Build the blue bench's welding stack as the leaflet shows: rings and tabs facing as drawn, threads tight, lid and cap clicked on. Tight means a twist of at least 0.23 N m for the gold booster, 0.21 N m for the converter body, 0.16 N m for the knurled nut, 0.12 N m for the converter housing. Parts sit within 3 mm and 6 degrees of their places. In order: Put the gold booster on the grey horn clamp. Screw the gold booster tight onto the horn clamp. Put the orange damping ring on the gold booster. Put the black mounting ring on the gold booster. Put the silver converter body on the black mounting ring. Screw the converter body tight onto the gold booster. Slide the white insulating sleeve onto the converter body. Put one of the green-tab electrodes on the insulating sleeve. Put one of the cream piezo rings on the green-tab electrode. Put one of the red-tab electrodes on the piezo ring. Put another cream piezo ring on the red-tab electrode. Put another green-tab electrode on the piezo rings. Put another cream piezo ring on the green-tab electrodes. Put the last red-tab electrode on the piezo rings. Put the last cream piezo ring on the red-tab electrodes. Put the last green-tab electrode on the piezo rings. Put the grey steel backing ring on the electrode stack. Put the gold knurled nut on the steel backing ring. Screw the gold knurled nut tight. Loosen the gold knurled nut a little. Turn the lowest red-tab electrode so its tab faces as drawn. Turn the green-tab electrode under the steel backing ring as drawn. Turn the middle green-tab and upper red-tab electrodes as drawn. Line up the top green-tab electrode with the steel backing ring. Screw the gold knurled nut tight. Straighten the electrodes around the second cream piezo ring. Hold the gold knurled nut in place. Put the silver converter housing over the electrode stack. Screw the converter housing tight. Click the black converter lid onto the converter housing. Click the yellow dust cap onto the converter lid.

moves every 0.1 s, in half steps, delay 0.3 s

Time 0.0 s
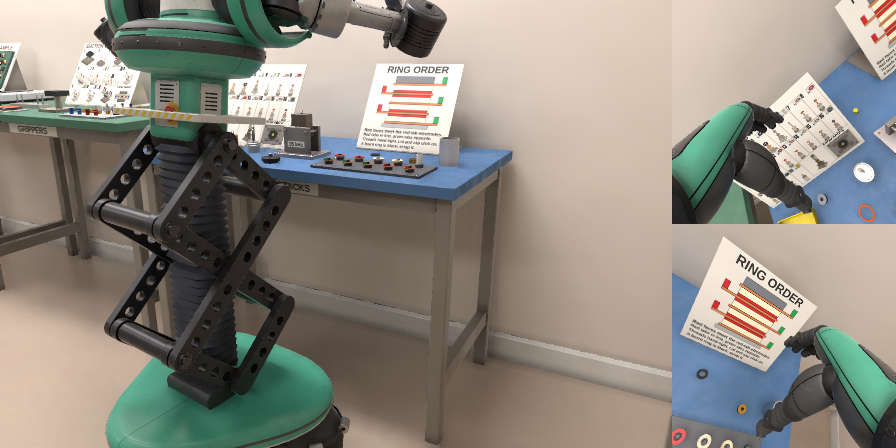C517 R546490644500600500561500579096t515488623i521606624m504606625r487607622l472604602e545484552 L428479696500600500440501420096t515512623i521394624m504394625r488393622l472396602e350482654

hold
B500504500
B502514500
B503527500
B505540500
B506549500
B507555500
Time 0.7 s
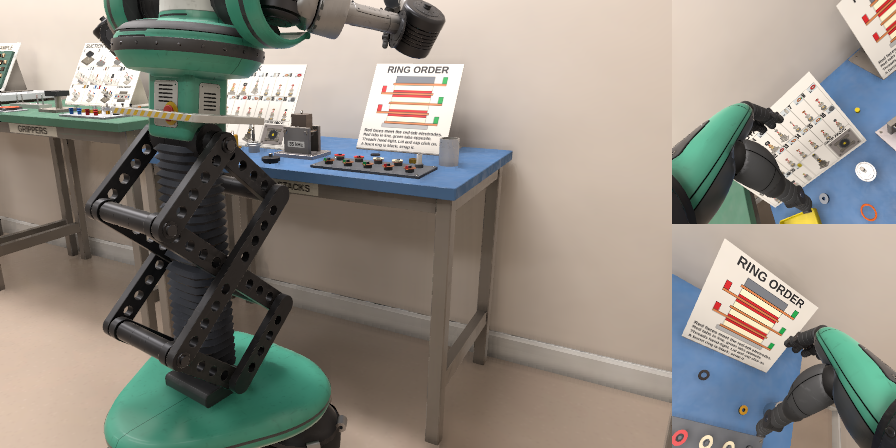C517 R543490647500600501561499579096t515488623i521606624m504606625r487607622l472604602e541483556 L426478698500600501440501420096t515512623i521394624m504394625r488393622l472396602e346482658

B506557500
B506554499
L501498497 B505547499
B504538500
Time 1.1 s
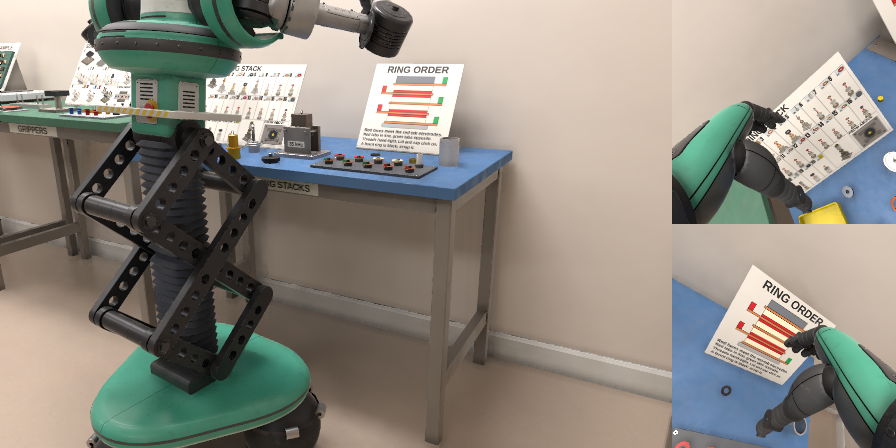C517 R526490663500600500561500579096t515488623i521606624m504606625r487607622l472604602e526484571 L409479715500600500440500420096t515512623i521394624m504394625r488393622l472396602e330482673

B503526500
B502512500
hold
hold
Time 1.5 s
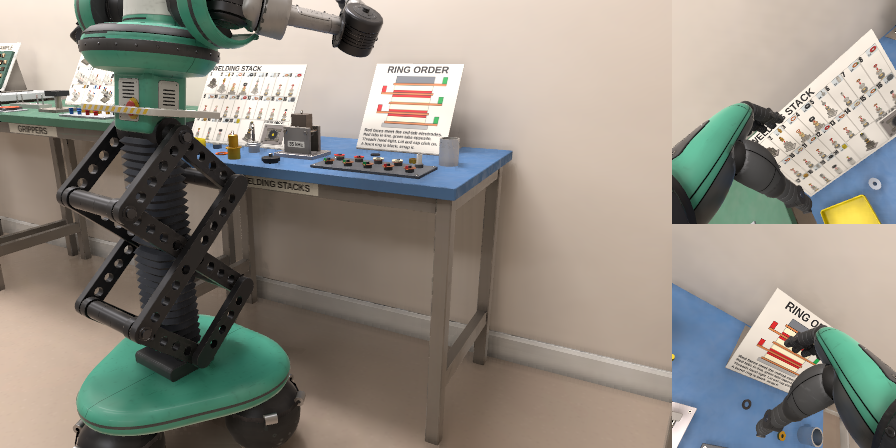C517 R514490675501600500562500579096t515488623i521606624m504606625r487607622l472604602e514484582 L397479727501600500440500420096t515512623i521394624m504394625r488393622l472396602e319482684

hold
hold
R495498503
hold
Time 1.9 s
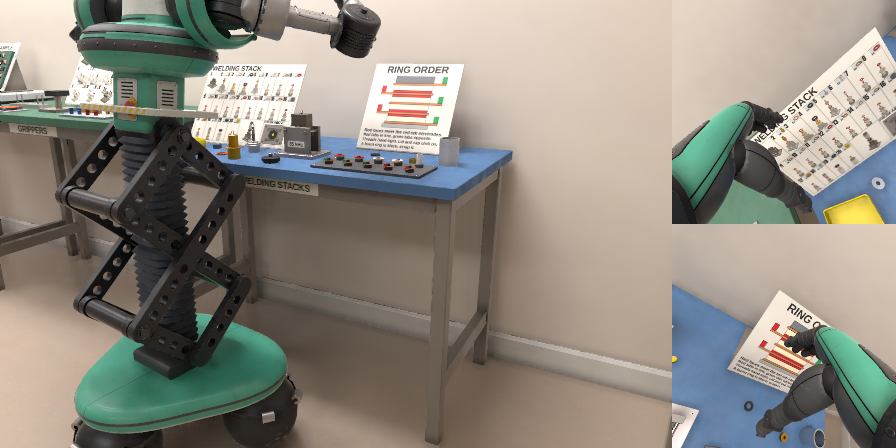C517 R515490674500600500562500579096t515488623i521606624m504606625r487607622l472604602e514484583 L398478726500600501440501420096t515512623i521394624m504394625r488393622l472396602e318482685

hold
hold
hold
hold
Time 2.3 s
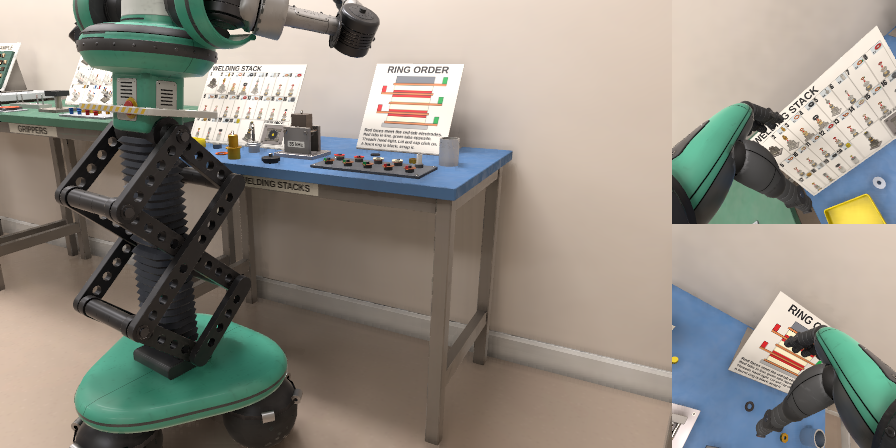C517 R514490675500600500561500579096t515488623i521606624m504606625r487607622l472604602e514484583 L397479726500600500440501420096t515512623i521394624m504394625r488393622l472396602e318482685

R503504485502492499500
R509512463505478497500
R518524434511456496500
R523532415518436495500
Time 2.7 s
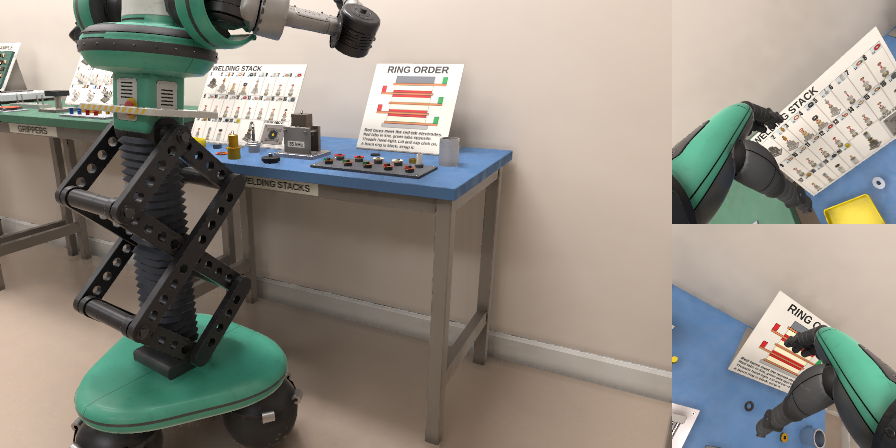C517 R514490674501600500560499580096t515488623i521606624m504606625r487607622l472604602e514484581 L397479727500600500440500420096t515512623i521394624m504394625r488393622l472396602e318482685

R525532407520422495500
R524530410523416496500
R524530417523414500500
R524530422525414504500
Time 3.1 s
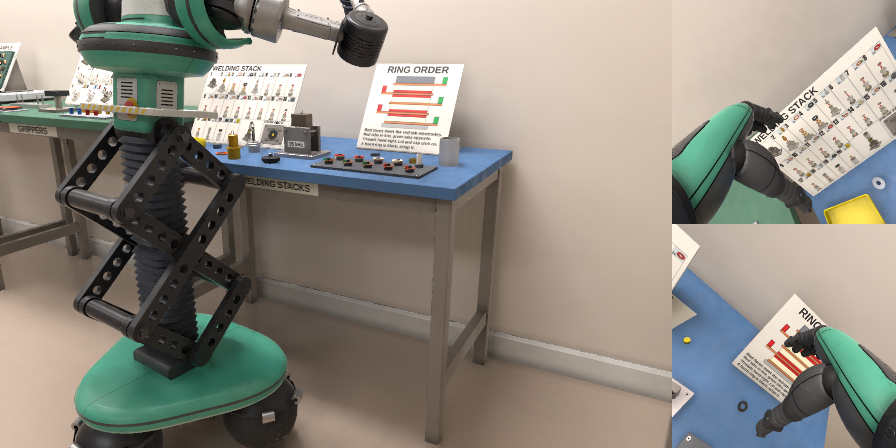C517 R518496659503599511523488597096t515488623i521606624m504606625r487607622l472604602e517489555 L397479726500600500440501420096t515512623i521394624m504394625r488393622l472396602e318482685

R530530423524416509500
R531534422523416512500
R529540419520420514500
R527546422517428513500
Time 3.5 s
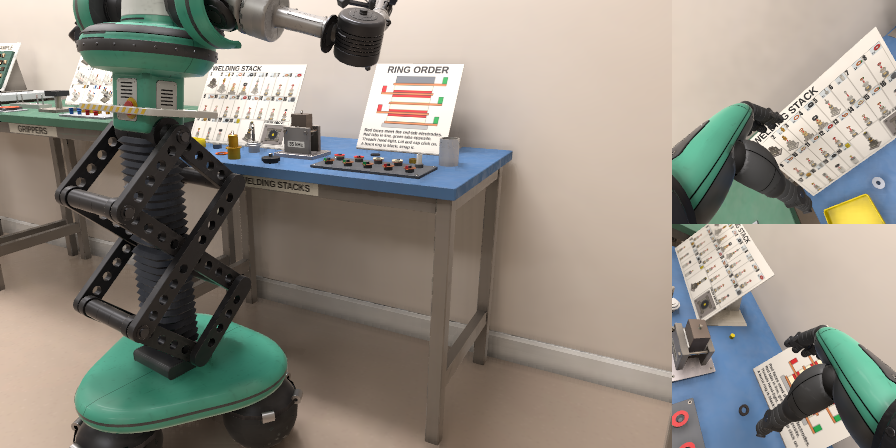C517 R523502643490596526465473589096t515488623i521606624m504606625r487607622l472604602e513489535 L397479726501600500440501420096t515512623i521394624m504394625r488393622l472396602e318482685

R519542441510448510500
R510534465504470507500
R503520485
R500508496498496501500
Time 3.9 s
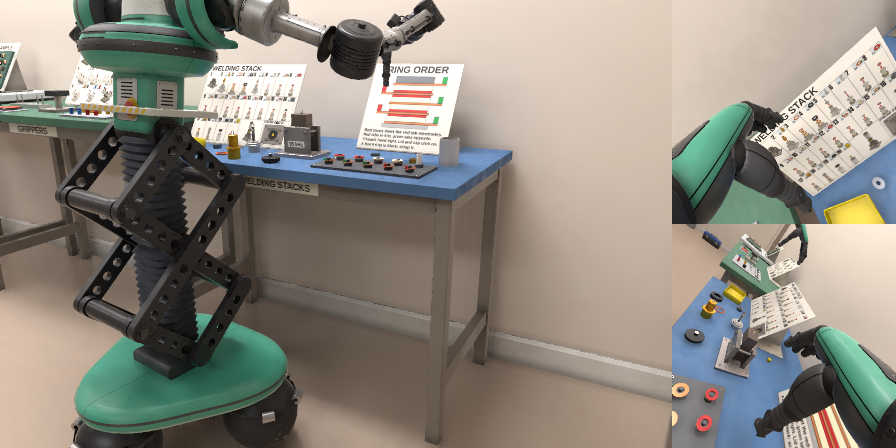C517 R527510628469591528431459559096t515488623i521606624m504606625r487607622l472604602e512495540 L397479726500600500440501420096t515512623i521394624m504394625r488393622l472396602e318482685

hold
hold
hold
Li501500500r500508501l500501501
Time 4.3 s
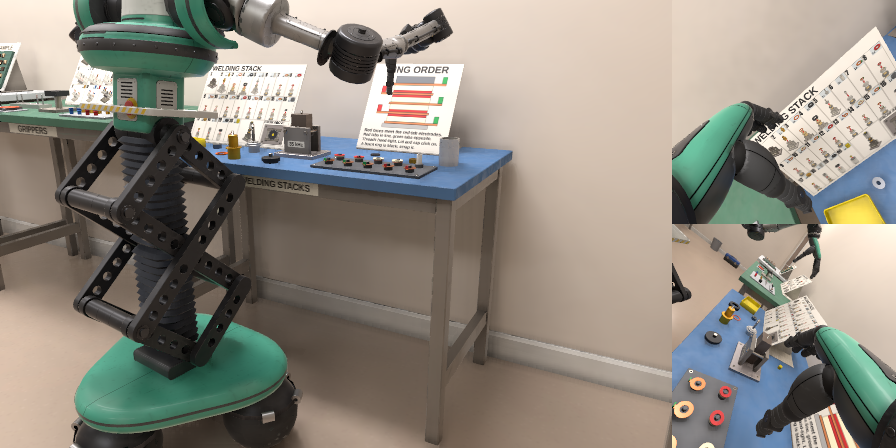C517 R528513626467591526428458555096t515488623i521606624m504606625r487607622l472604602e512496541 L397479726500600500440501420096t515512623i521394624m504394625r488393622l472396602e318482685

Li502500500m501500500r500538496l502520507
Li502500500m502500500r502562471l505552498
Lr502552450l507561471
Lr503524452l505539452
Ll502512465
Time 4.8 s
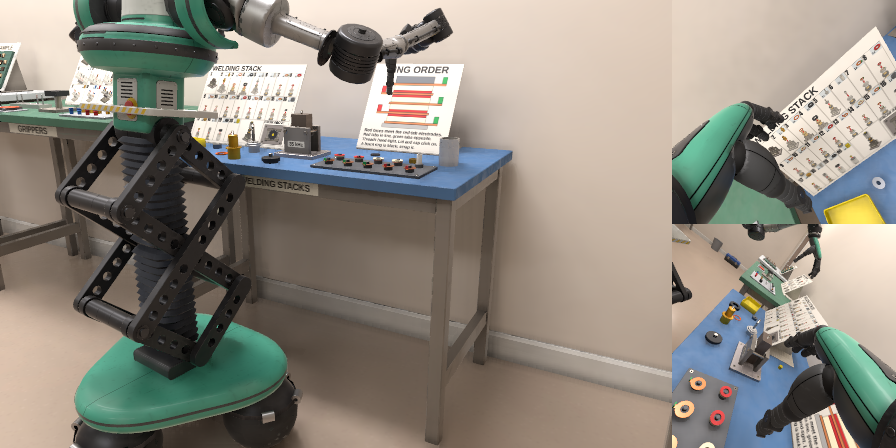C517 R528513626467591526428458555096t515488623i521606624m504606625r487607622l472604602e512496541 L397479726500600500440501420096t515512623i523395624m505394625r487436614l474422609e318482685

Lr500500492l500499484
Ll500499496
L502500499l500499497
L507506496501506502500
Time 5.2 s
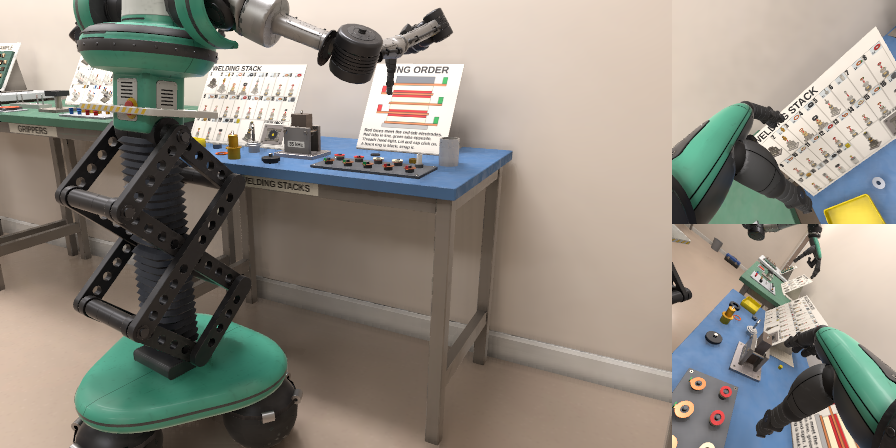C517 R528513626467591526428458555096t515488623i521606624m504606625r487607622l472604602e512496541 L397479726500600500440501420096t515512623i523394624m506394625r490460567l479462563e318482685

L519518489500516504500e504500502
L534534478501528509500e504500502
L547548469501540511500e506502503
L557562458501550513500e510504506
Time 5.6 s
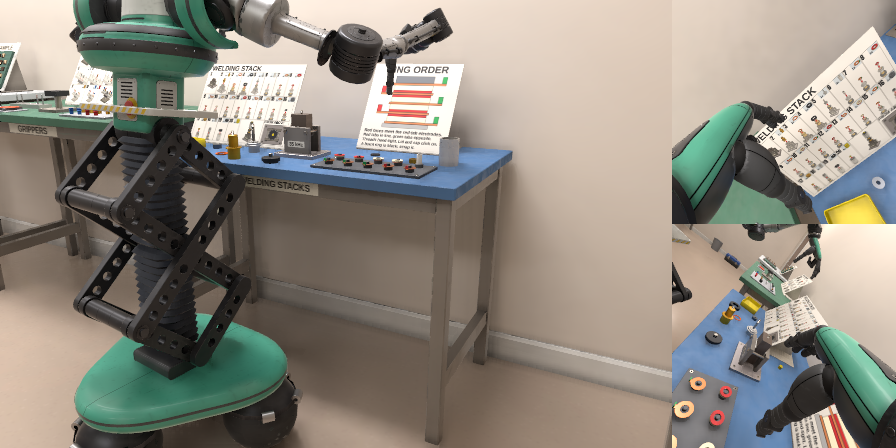C517 R528513626467591526428458555096t515488623i521606624m504606625r487607622l472604602e512496541 L398480726499600501437500422096t515512623i523394624m506394625r490460567l478461560e319482685

L561574446501560513500e514504508
L564582435500566512500e514504508
L564592422499572510500e516504507
L561596410497576506500e516502507
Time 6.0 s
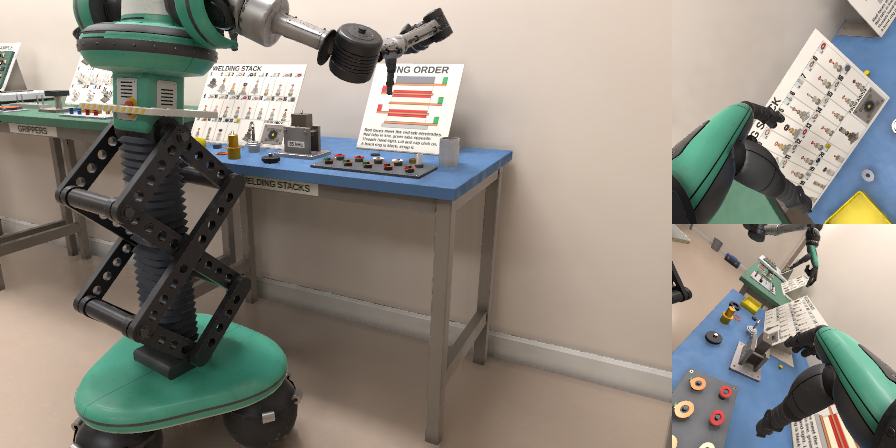C517 R528513626467591526428458555096t515488623i521606624m504606625r487607622l472604602e512496541 L409493717490599504414493449096t515512623i523394624m506394625r490460567l478461560e321483686

L552600398494578506500e514500508
L542598393492576502500e514500508
L531594390492572498500e513502506
L521588389490566494500e512504505
